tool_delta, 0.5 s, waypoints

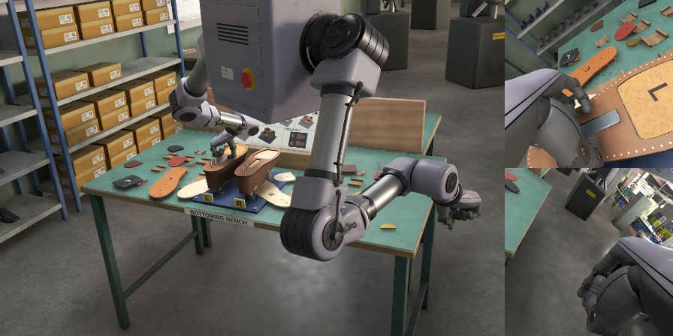R 437 616 990, 14 99 8, 71 -16 69, 0, tips 21 45 81, 20 47 125, 5 43 75, -11 40 66, -27 37 60. L -162 716 1750, 2 100 2, 95 -1 -31, 15, tips 16 -25 108, 23 -68 109, 5 -43 74, -11 -40 66, -27 -38 59. Base. Camera 837, -3 40 92, 100 7 0

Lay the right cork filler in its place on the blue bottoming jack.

R500500500t500500501i500500500m500500500r500500500l500500500 L501493494500500500501t500500500i500500500m500500500r500500499l500500500 B500500500
